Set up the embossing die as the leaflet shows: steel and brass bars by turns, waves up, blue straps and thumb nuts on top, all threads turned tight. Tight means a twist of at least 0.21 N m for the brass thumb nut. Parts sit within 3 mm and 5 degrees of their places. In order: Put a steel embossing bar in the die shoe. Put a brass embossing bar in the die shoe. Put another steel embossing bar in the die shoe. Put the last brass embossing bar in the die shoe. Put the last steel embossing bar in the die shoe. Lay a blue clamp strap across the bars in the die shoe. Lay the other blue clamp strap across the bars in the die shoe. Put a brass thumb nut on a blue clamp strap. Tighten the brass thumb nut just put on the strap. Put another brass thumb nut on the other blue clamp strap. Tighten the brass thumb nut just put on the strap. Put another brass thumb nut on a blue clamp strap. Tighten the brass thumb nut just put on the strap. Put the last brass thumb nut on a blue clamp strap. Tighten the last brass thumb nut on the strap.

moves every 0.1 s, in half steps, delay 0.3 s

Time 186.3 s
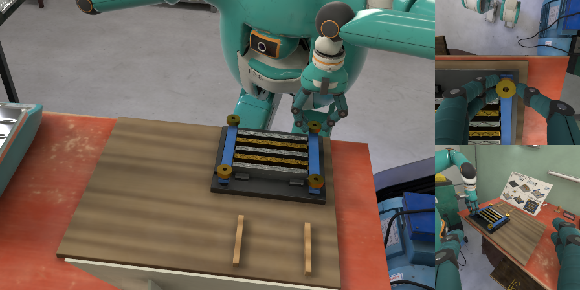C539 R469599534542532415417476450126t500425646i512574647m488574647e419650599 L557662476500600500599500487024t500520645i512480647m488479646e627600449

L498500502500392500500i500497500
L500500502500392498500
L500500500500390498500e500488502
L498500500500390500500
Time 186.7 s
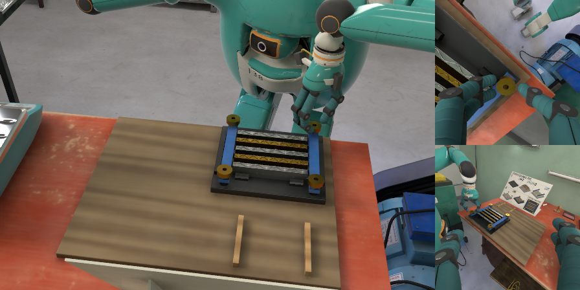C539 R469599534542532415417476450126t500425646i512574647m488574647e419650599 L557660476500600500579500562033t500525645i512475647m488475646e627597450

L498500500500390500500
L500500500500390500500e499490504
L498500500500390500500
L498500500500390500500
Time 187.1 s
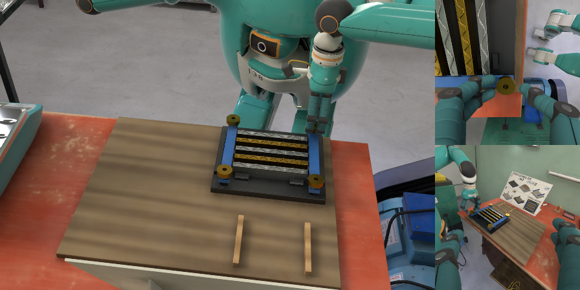C539 R469599534542532415417476450126t500425646i512574647m488574647e419650599 L557660477500600500507500600035t500526645i512474647m488474646e627595450

L498500500500392498500e498488502
L500500500500392498500
L500500498498390498500
L500500498498390500500e499488504
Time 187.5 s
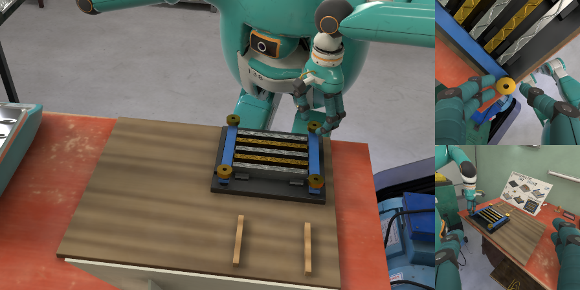C539 R469599534542532415417476450126t500425646i512574647m488574647e419650599 L557660476500600500431500573035t500526645i512474647m488474646e627593451

L498500498500390500500
L498500500500390500500
L500500500500390498500e500492502
L502500498500392498500
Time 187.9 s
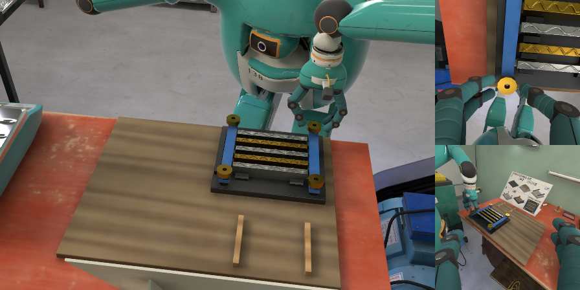C539 R469599534542532415417476450126t500425646i512574647m488574647e419650599 L556660476500600500400500499035t500526645i512474647m488474646e626591451

L502500498500392500500e500486508
L500500500500390500500
L500500500500390500500
L502500500500390498500
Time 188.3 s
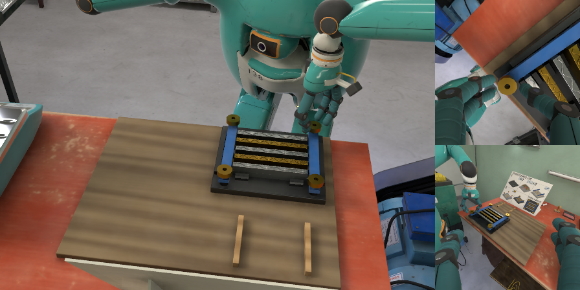C539 R469599534542532415417476450126t500425646i512574647m488574647e419650599 L557660476500600500433500426035t500526645i512474647m488474646e626589452

L502502500500390498500e499488504
L500506500500392498500t500497500i500505500m500504500
L500508500500390500500t500496500m500505500
L502508500498398500500i500505500e500494502
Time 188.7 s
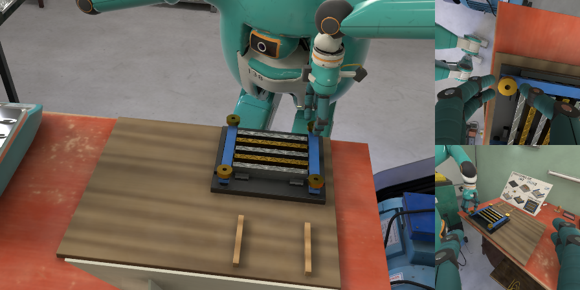C539 R469599534542532415417476450126t500425646i512574647m488574647e419650599 L557660476500600500510500400035t500526645i512474647m488474646e627587453

L502504500500438500500t500496500i500506500m500505500e497490505
L500502500500478500500t500496500i500504500m500505500
L500500500t500499500i500501500m500501500
Lt500498499i500502499m500502499
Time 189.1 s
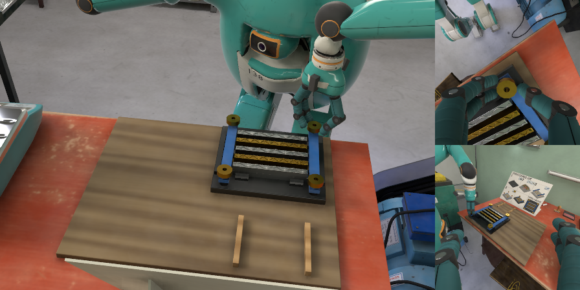C539 R469599534542532415417476450126t500425646i512574647m488574647e419650599 L557662476500600500575500434027t500523645i512479647m488479646e626585454

L500500500500508500500t500494498i500505498m500505498
L500500500500550500500t500492497i500506497m500507497
L500500500500594500500i500506498m500507498
L498500500500614500500t500493498i500504499
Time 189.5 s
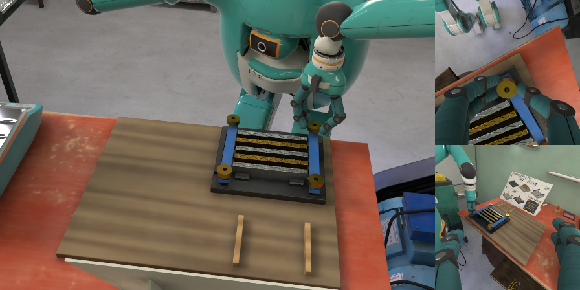C539 R469599534542532415417476450126t500425646i512574647m488574647e419650599 L557662476500600500578500437023t500521645i512482646m488480647e626585454

L498500500502618500500e498504498
L498500500502618500500t500492498i500504499
L498500502500618502500t500491497i500505498m500507498
L498500502500618502500t500490497i500506498
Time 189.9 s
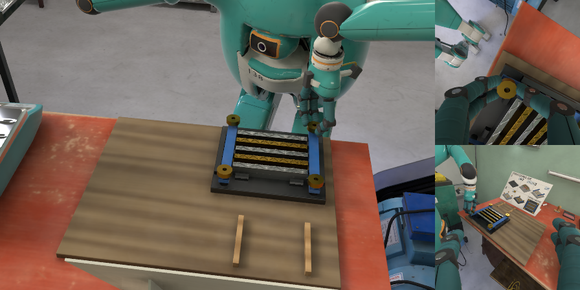C539 R469599534542532415417476450126t500425646i512574647m488574647e419650599 L557662476500600500520500402021t500520645i512484646m488481646e626587453

L498500502500618502500e501510496
L497500504500618500500
L497500504500618500500e495504497
L499500504502618500500
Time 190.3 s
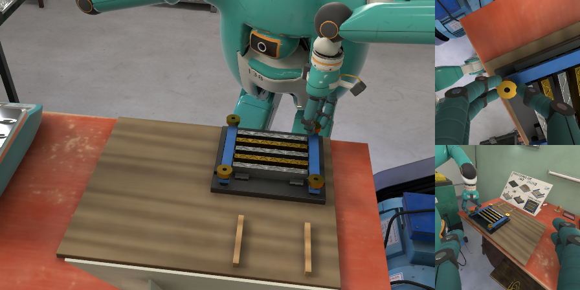C539 R469599534542532415417476450126t500425646i512574647m488574647e419650599 L557662476500600500437500422020t500520645i512484646m488481646e626589452

L499500506502618502500
L499500506502618502500e500508498
L501500504500618500500
L501500504500618500500
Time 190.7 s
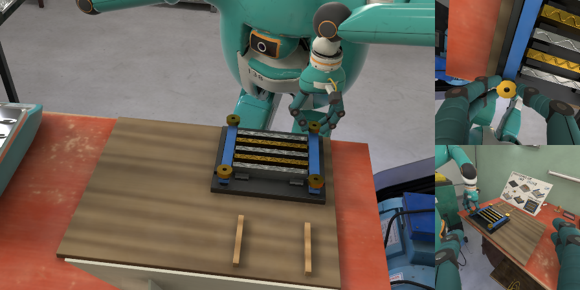C539 R469599534542532415417476450126t500425646i512574647m488574647e419650599 L556662476500600500400500500020t500520645i512484646m488481646e626591451

L503500505500618500500e500508498
L503500505502618500500
L504500503502620500500
L504500503500618500500e502506498
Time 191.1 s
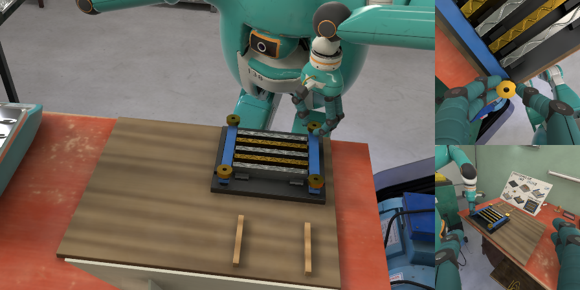C539 R469599534542532415417476450126t500425646i512574647m488574647e419650599 L556662476500600500437500577020t500519645i512483646m488481646e626593451

L504500503500616502500
L504500501502618500500
L504500501502618500500t500492497m500509497e506508499
L504500499500618500500
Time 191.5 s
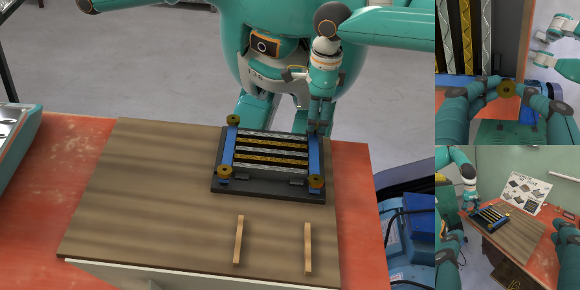C539 R469599534542532415417476450126t500425646i512574647m488574647e419650599 L557662476500600499521501598020t500519645i512483646m488480646e626595450

L502500498500618500500
L502500498500618500500e502506498
L502500498500610502500t500494498i500505499m500507498
L500498500500568500500t500498499i500502499m500502499
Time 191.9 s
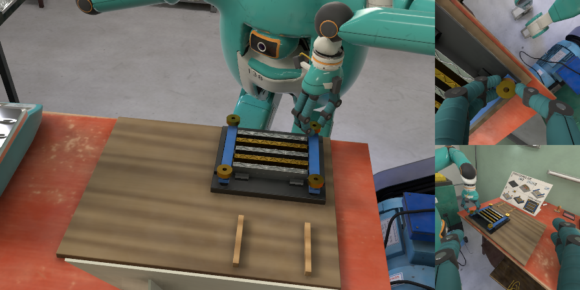C539 R469599534542532415417476450126t500425646i512574647m488574647e419650599 L557662476500600500589500546020t500519645i512483646m488480646e627597450

L500494500500516500500t500501500i500499500m500499500
L500490500500458500500t500502500i500498500m500498500
L500488500500414500500t500503500i500497500m500497500e501482506
L500492500500394498500t500504500i500496500m500496500e499482504
